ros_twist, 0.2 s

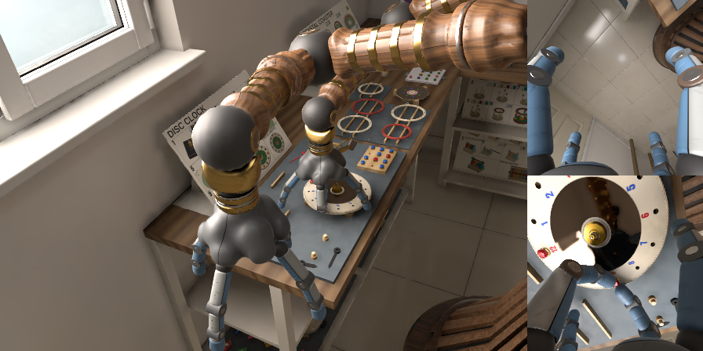R 543 60 45, 0 0 -100, -34 94 0, 6, tips 0 -12 164, 116 0 177, 0 14 163, -115 0 177. L 446 550 291, 0 0 -100, 0 -100 0, 195, tips 0 110 179, 110 0 179, 0 -110 179, -110 0 179. Camera 141 940 867, 45 -67 -59, -87 -48 -11

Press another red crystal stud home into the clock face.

right_twist: {linear: {x: -0.002, y: 0.002, z: -0.021}, angular: {x: 0.00, y: 0.00, z: 0.00}}
right_gripper: {position: 0.000}
right_thumb: {thumb_x: 0.000, thumb_y: 0.000, thumb_z: 0.000}
right_index: {index_x: 0.000, index_y: 0.000, index_z: 0.000}
right_middle: {middle_x: 0.000, middle_y: 0.000, middle_z: 0.000}
right_ring: {ring_x: 0.000, ring_y: 0.000, ring_z: 0.000}
left_twist: {linear: {x: 0.000, y: 0.000, z: 0.000}, angular: {x: 0.00, y: 0.00, z: 0.00}}
left_gripper: {position: 0.195}
left_thumb: {thumb_x: 0.000, thumb_y: 0.000, thumb_z: 0.000}
left_index: {index_x: 0.000, index_y: 0.000, index_z: 0.000}
left_middle: {middle_x: 0.000, middle_y: 0.000, middle_z: 0.000}
left_ring: {ring_x: 0.000, ring_y: 0.000, ring_z: 0.000}
